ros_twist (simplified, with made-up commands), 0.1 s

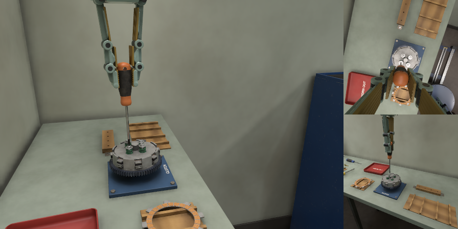R 804 7 277, 0 0 -100, -68 -74 0, 31. Base. Camera 429 524 395, 42 -85 -32, -90 -44 0

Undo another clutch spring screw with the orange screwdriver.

twist: {linear: {x: -0.008, y: -0.009, z: -0.007}, angular: {x: 0.00, y: 0.00, z: -1.55}}
gripper: {position: 0.021}
cmd_vel: {linear: {x: 0.000, y: 0.000}, angular: {z: 0.00}}
